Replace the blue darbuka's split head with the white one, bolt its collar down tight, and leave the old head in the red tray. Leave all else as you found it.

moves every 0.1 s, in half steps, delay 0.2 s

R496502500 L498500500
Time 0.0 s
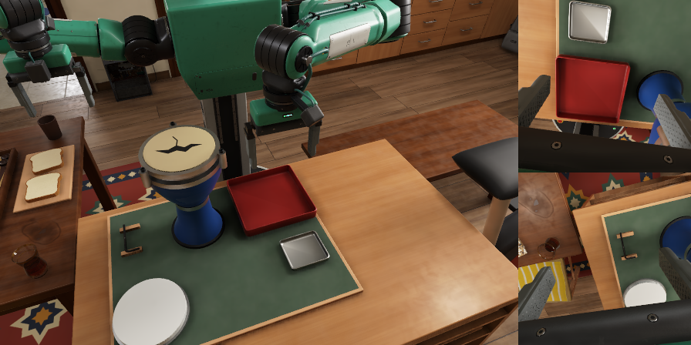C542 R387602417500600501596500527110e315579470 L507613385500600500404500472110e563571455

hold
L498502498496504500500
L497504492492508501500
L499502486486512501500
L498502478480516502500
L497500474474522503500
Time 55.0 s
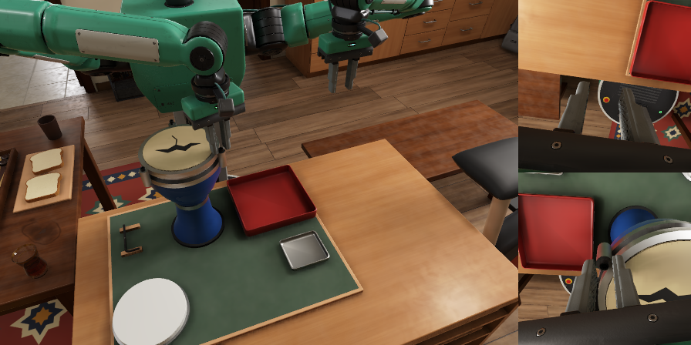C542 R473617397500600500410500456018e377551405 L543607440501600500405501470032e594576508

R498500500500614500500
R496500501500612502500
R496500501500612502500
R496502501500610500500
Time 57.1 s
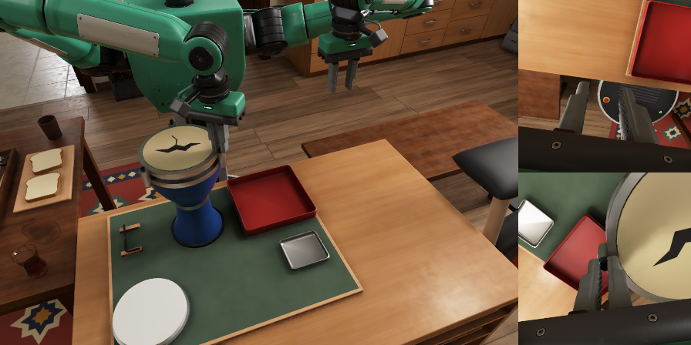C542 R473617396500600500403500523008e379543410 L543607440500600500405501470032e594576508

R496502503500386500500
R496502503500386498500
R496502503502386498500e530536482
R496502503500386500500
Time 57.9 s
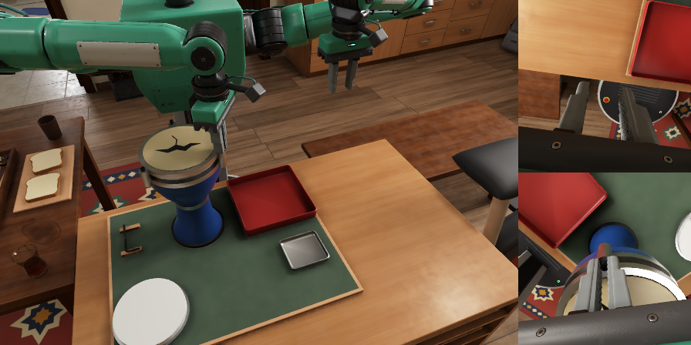C542 R474617396500600500475500403008e377559400 L543607440500600500405501470032e594576508

R496502503500386498500
R496502503500386500500
R496502503500386500500e537522493
R496502503500388500500
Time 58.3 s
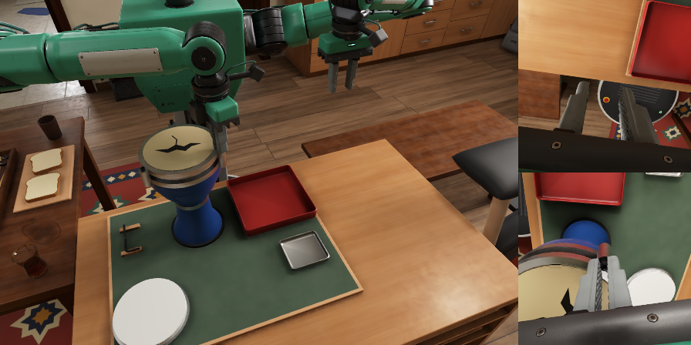C542 R474617397500600500563500422008e376566397 L543607440501600500405501470032e594576508

R496502503500388500500
R496502503500386500500
R496502503500386500500e536520495
R496502503500386498500
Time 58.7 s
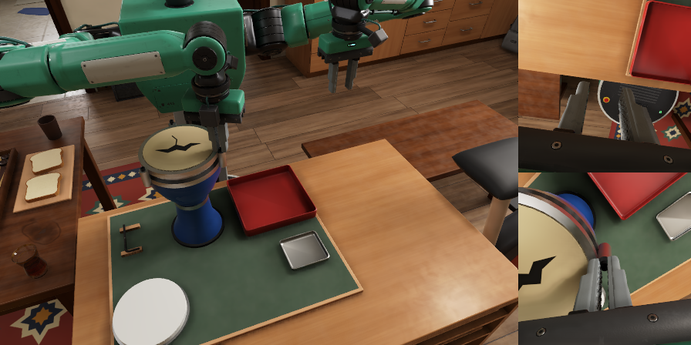C542 R474617397500600500600500494008e377572395 L543607440500600500405501470032e594576508

R496502503500390498500
R496502503500410500500
R496502503500440500510
R496502503500494500500
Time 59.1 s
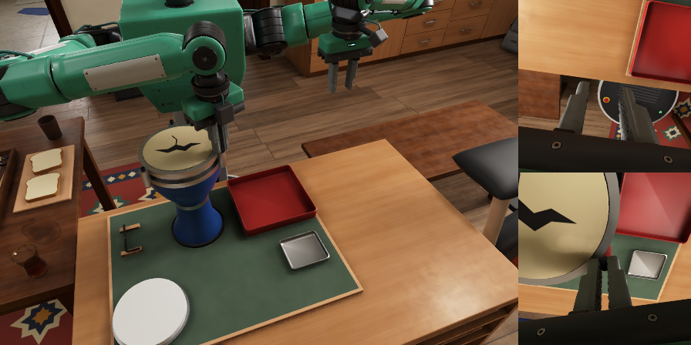C542 R473617397500600500572500569008e378577394 L543607440501600500405501470032e594576508

R496502503500546500500e531482506
R496502503500584500500
R498500502500604500500
R498500500500612500500
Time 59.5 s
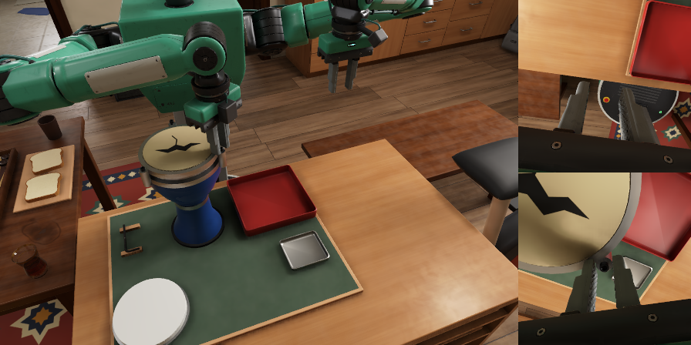C542 R473617397500600500565500576018e378577394 L543607440501600500405501470032e594576508

R496500501502614500500e530470510
R496502501502614500500
R496500501500614500500
R496500503500614500500
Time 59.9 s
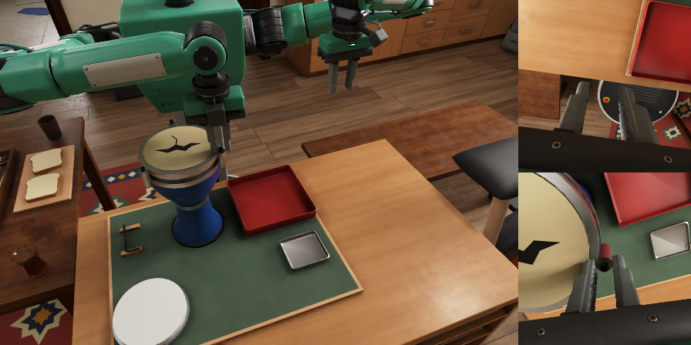C542 R474617397500600500600500507018e377572395 L543607440500600500405501470032e594576508

R496502503500614500500
R496502501500614500500e532466514
R496500501500614500500
R498500502500614500500
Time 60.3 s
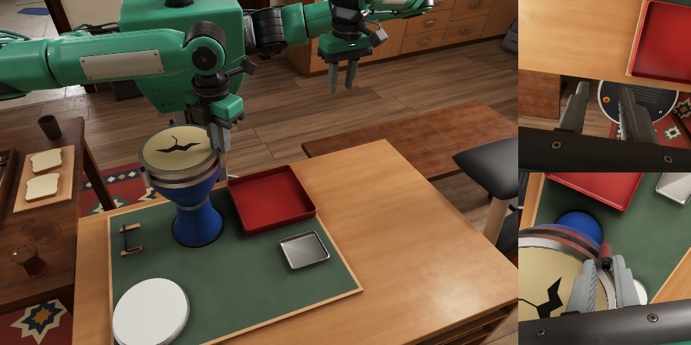C542 R473617397500600500572500431018e377567397 L543607440501600500405501470032e594576508

R498502502500612500500
R496502501502612500500e533464518
R496500501500614500500
R496500501500614500500
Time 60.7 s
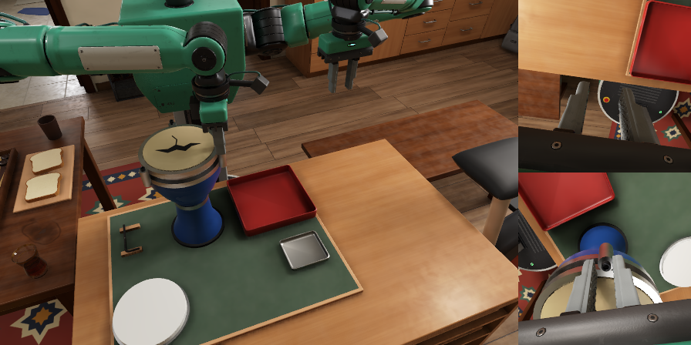C542 R474617397500600500498500400018e377561399 L543607440501600500405501470032e594576508

R496500503500614500500
R496502501500614500500
R498500500500612500500
R498502500500612500500e544460526
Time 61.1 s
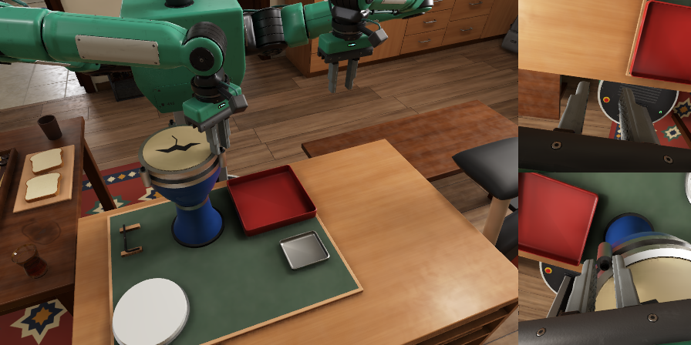C542 R473617397500600500424500435018e377553403 L543607440501600500405501470032e594576508

R496500501500614500500
R496500503500614500500
R496502503500614500500
R496502501500612502500
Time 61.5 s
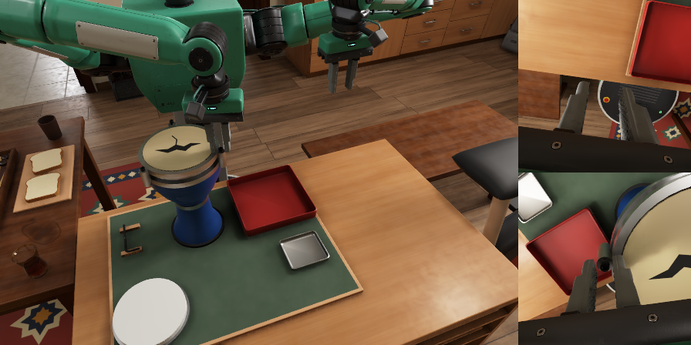C542 R473617396500600500401500512018e378545408 L543607440501600500405501470032e594576508

R496500501502610500500e554460537
R496500501500596500500
R496500501500578500500
R496502503500544500500
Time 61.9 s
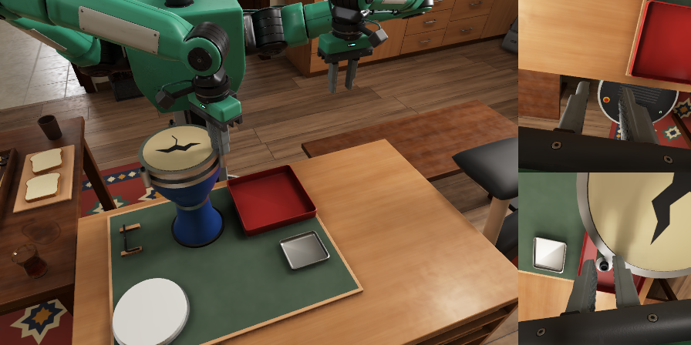C542 R473617396500600500441500581018e382536415 L543607440501600500405501470032e594576508

R496502501500516500500
hold
hold
hold
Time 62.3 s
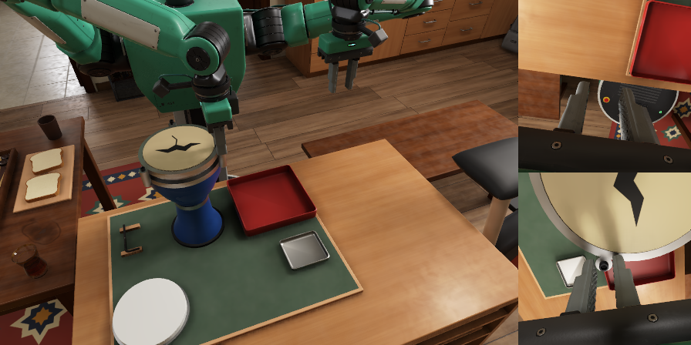C542 R473617397500600500474500597018e384532419 L543607440501600500405501470032e594576508

R496500501500494500482
R496502501500470500500
R496502501500442498500
R496502501500414498500
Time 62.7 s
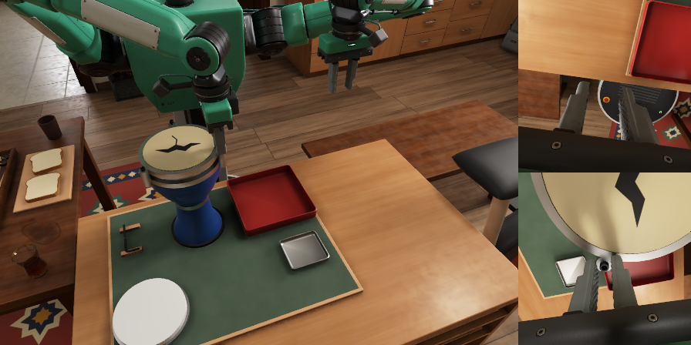C542 R473617396500600500470500595009e384532419 L543607440500600500405501470032e594576508

R496502503500396500500
R496502503500388500500
R496502503500386500500
R496502503500386500500
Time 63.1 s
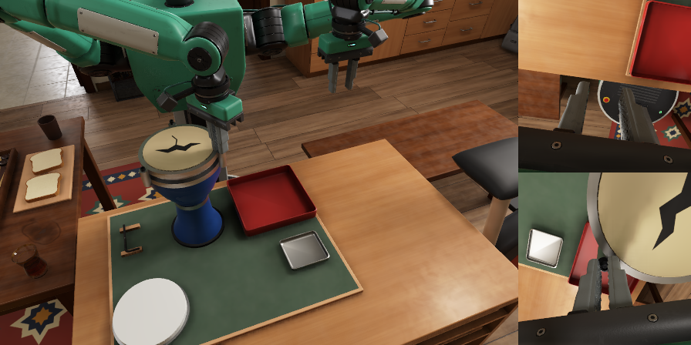C542 R473617396500600500419500558008e381539413 L543607440500600500405501470032e594576508

R496502503500386498500e525540474
R496502503500386498500
R496502503500386500500
R496502503500388500500
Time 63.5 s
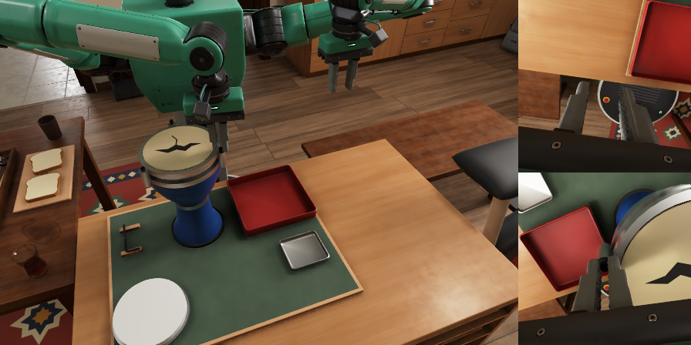C542 R473617396500600500401500489008e378547407 L543607440500600500405501470032e594576508

R496502503500388500500e530536482
R496502503500386500500
R494502503500386500500
R494502503500386500500e533530487
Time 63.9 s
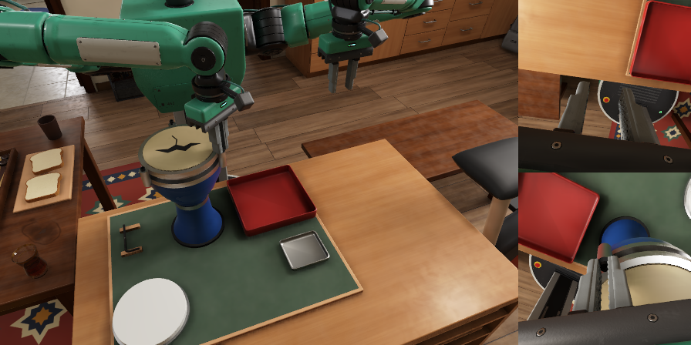C542 R474617396500600500450499414008e377556402 L543607440500600500405501470032e594576508

R496502503500386500500
R496502503500386500500
R496502503500388500500e535528489
R496502503500388500500
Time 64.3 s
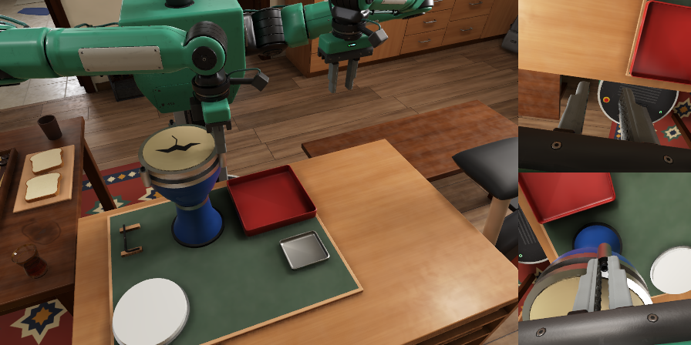C542 R474617397500600499530499405008e377563399 L543607440500600500405501470032e594576508

R496502503500386500500
R496502501500386500500e535524493
R496502501500386500500
R496502501500386500500
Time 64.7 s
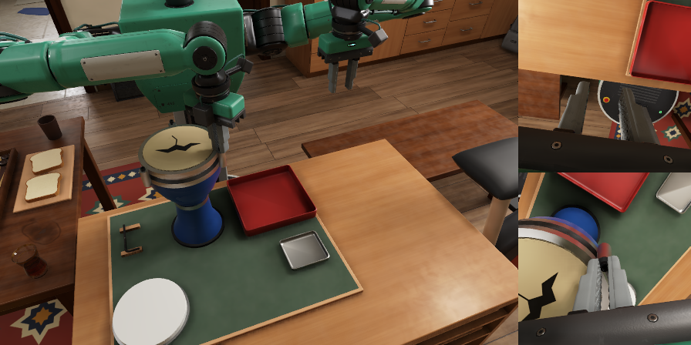C542 R474617397500600499586500449008e377569396 L543607440501600500405501470032e594576508

R496502501500386500500
R496502503500386500500e536514497
R496502503500390498500
R496502503500404498500
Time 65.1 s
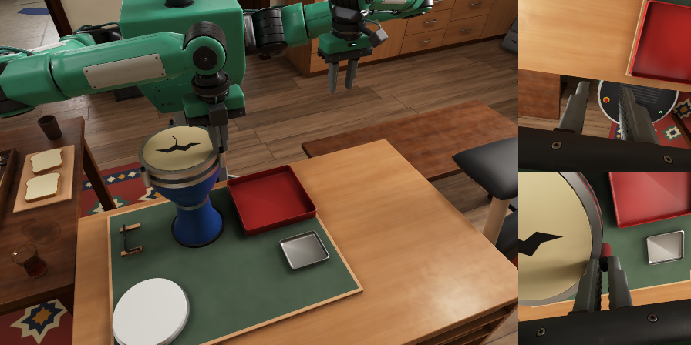C542 R473617397500600500592500539008e378575394 L543607440500600500405501470032e594576508

R496502503500428500510
R496502503500486500509
R498502502500544500500
R498500500500584500500
